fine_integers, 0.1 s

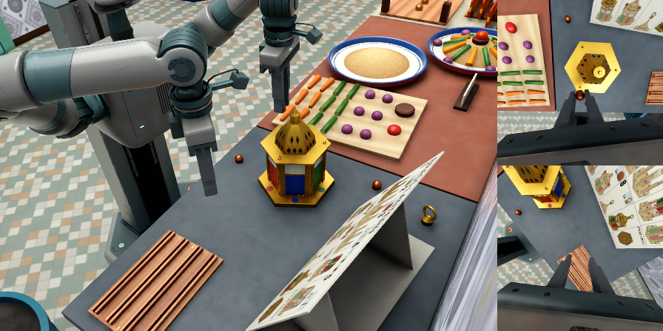R 603 -219 241, 0 0 -100, 82 -58 0, 42. L 529 103 206, 0 0 -100, 28 -96 0, 22. Base. Camera 1076 -572 794, -53 52 -67, 75 66 -8
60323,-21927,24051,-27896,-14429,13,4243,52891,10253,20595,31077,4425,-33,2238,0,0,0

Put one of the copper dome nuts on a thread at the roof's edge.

60350,-21918,24041,-27906,-14436,23,4243,52970,10317,17701,31057,4483,-107,9,-9,6,1
